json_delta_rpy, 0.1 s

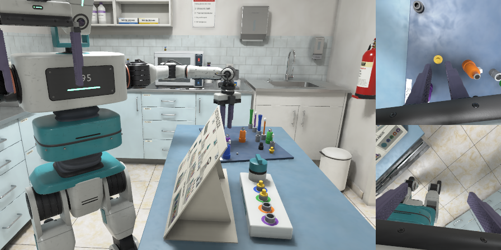R 345 -140 404, 0 0 -100, 0 -100 0, 128. L 123 673 93, 0 -1 -100, 21 98 0, 30. Base. Camera 1002 -264 495, -75 59 -30, 62 79 1

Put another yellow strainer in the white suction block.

{"left": {"position": {"x": -0.2, "y": -0.2, "z": -8.6}}}
